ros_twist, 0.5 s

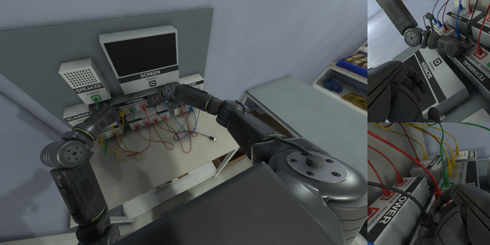R 677 -94 1060, 60 -1 -80, 0 100 -1, 7, tips 16 25 91, 15 52 92, 6 38 53, -8 36 47, -18 35 43. L 539 97 1239, 98 5 -18, -5 100 0, 14, tips 14 -21 90, 14 -58 91, 5 -37 62, -8 -34 55, -18 -33 50. Base. Head -25 52. Camera 122 -33 1576, 56 -26 -79, -42 -91 0

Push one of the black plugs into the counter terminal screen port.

right_twist: {linear: {x: -0.001, y: 0.000, z: 0.000}, angular: {x: 0.00, y: 0.00, z: 0.00}}
right_gripper: {position: 0.010}
right_thumb: {thumb_x: -0.001, thumb_y: -0.057, thumb_z: 0.038}
right_index: {index_x: -0.011, index_y: 0.054, index_z: 0.041}
right_middle: {middle_x: 0.000, middle_y: 0.000, middle_z: 0.000}
right_ring: {ring_x: 0.000, ring_y: 0.000, ring_z: 0.000}
right_little: {little_x: 0.000, little_y: 0.000, little_z: 0.000}
left_twist: {linear: {x: -0.001, y: 0.000, z: 0.000}, angular: {x: 0.00, y: 0.00, z: 0.00}}
left_gripper: {position: 0.014}
left_thumb: {thumb_x: 0.000, thumb_y: 0.000, thumb_z: 0.000}
left_index: {index_x: 0.000, index_y: 0.000, index_z: 0.000}
left_middle: {middle_x: 0.000, middle_y: 0.000, middle_z: 0.000}
left_ring: {ring_x: 0.000, ring_y: 0.000, ring_z: 0.000}
left_little: {little_x: 0.000, little_y: 0.000, little_z: 0.000}
cmd_vel: {linear: {x: 0.000, y: 0.000}, angular: {z: 0.000}}
head: {pan: 0.00, tilt: 0.00}
